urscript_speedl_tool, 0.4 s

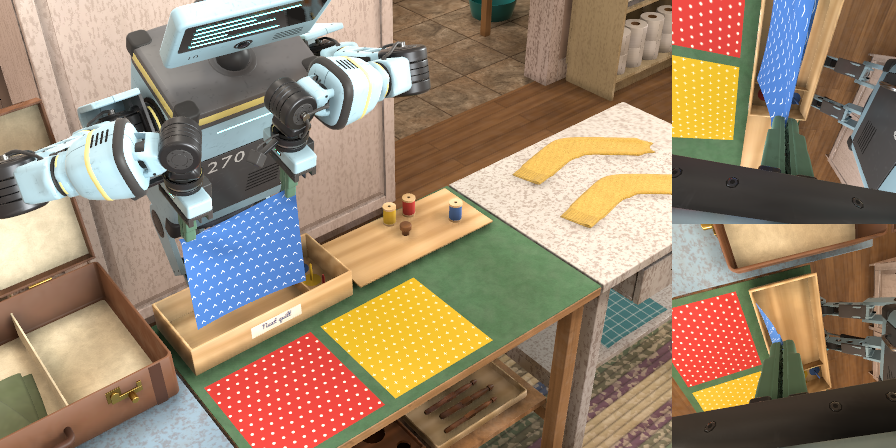R -316 930 1240, -11 98 16, -57 -20 80, 1. L -140 929 1364, -11 98 18, -55 -21 81, 2. Base. Camera 2047, -3 60 80, 100 5 0

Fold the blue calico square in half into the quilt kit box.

speedl(in_tool([0.000, 0.010, 0.047, -0.05, 0.00, 0.00]), a=5) # right
rq_move(255) # right
speedl(in_tool([0.001, 0.010, 0.049, -0.05, 0.00, 0.00]), a=5) # left
rq_move(255) # left
set_base([0.000, 0.000, 0.000])
